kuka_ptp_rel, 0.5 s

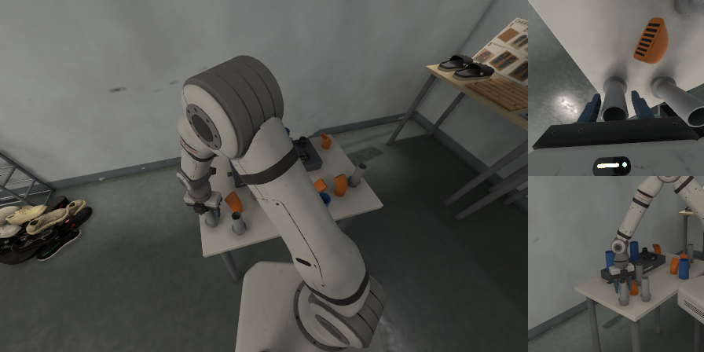R joints -53 34 117 1 30 59, 339 378 82, -1 0 -100, -12 -99 0, 55. Torso joints 448. Base. Camera -1 155 753, 62 4 -79, 6 -100 0

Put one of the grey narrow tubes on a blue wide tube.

PTP_REL {A1 -0.05, A2 0.54, A3 -0.21, A4 0.00, A5 -0.28, A6 -0.46}
GRIP(26.2)
